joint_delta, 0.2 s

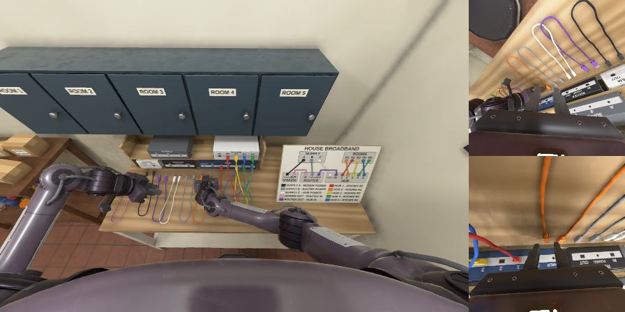R joints 32 -7 -83 51 22 -47 59, 544 143 35, 73 12 -67, -15 99 0, 28. L joints -13 48 16 113 -82 -22 49, 411 318 184, 32 -33 -89, 71 70 0, 25. Torso joints 785. Base. Head 0 52. Camera 130 4 769, 61 0 -79, 0 -100 0

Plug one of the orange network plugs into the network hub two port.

R499483494456492525517500 L500500500501500500500500 B500500500
